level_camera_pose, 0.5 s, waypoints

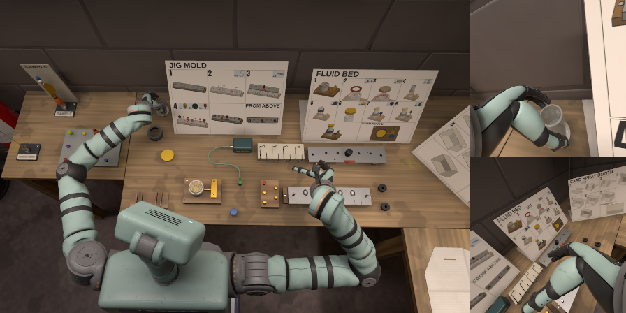R 213 909 337, -49 60 63, 87 39 31, 81, tips 13 -10 103, 18 89 104, 3 90 105. L -300 1127 679, 39 88 27, 56 0 -83, 61, tips 12 -3 104, 20 -76 105, 5 -76 105. Base. Camera 1187, 0 93 38, 100 0 0
R553727334451560563587539531081t500500500i500500500m500500500 L425782420539588527556500417061t500500500i500500500m500500500 B500500500

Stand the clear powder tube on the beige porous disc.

R553727334451560563587538531081 L425784420539588526556500417054t500496500i500505500m500504500 B500499500
